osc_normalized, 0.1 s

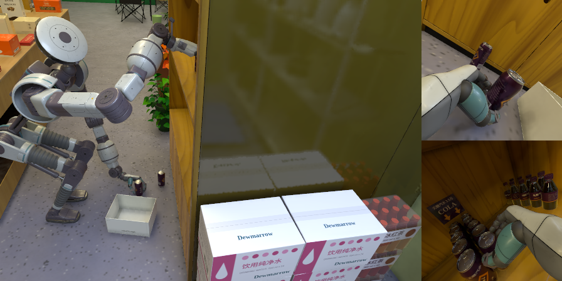R 915 -36 1168, 61 55 -57, 66 -75 -2, 63, tips 22 16 153, 30 99 155, 6 99 154. L 499 119 46, 38 -83 -41, -91 -42 0, 50, tips 21 -22 153, 30 -93 154, 6 -93 154. Base. Camera 804 -1531 1657, 11 82 -56, 99 -8 7

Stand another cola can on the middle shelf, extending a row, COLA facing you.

[0.000, 0.000, 0.000, 0.000, 0.000, 0.000, -0.04, 0.000, 0.000, 0.000, 0.000, 0.000, 0.000, 0.000, 0.000, 0.000, 0.000, 0.000, 0.003, 0.000, 0.000, 0.000, 0.41, 0.000, 0.000, 0.000, 0.000, 0.000, 0.000, 0.000, 0.000, 0.000, 0.000, 0.000, 0.000]
